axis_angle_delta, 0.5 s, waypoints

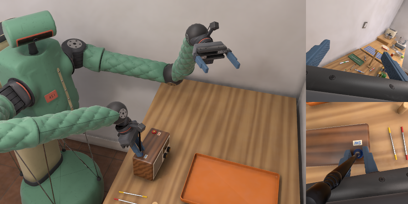R 694 -125 140, 42 10 -90, 21 -98 -1, 25. L 937 32 536, 72 -69 -7, -68 -73 7, 110. Base. Camera 1190 -929 1171, -37 68 -63, 88 47 0

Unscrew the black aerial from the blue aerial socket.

right position: 0.1 0.0 0.0; rotation: 0.00 0.00 -1.00 55.9
left position: 0.0 0.1 0.0; rotation: -0.20 0.97 -0.12 0.1
